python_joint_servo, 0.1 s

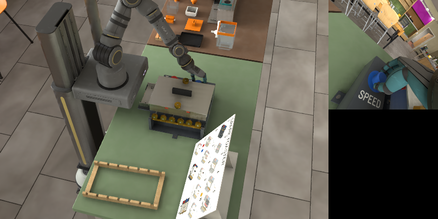R joints -71 34 -48 130 -4 -2 49, 442 127 106, 0 1 -100, 99 -16 0, 22, tips 13 20 104, 19 55 104, 4 54 105. Torso joints 587. Base. Camera 666 -1151 1458, -19 61 -77, 96 27 -3
arm.servo_j([-1.244, 0.590, -0.844, 2.263, -0.076, -0.040, 0.848])
arm.gripper.move(0.022)
arm.move_thumb(0.013, 0.020, 0.104)
arm.move_index(0.019, 0.055, 0.104)
arm.move_middle(0.004, 0.054, 0.105)
torso.move(0.587)
base.move(0.000, 0.000, 0.000)

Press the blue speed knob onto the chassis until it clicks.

arm.servo_j([-1.215, 0.623, -0.810, 2.261, -0.072, -0.076, 0.852])
arm.gripper.move(0.007)
arm.move_thumb(0.019, 0.066, 0.077)
arm.move_index(0.016, 0.026, 0.090)
arm.move_middle(0.004, 0.036, 0.096)
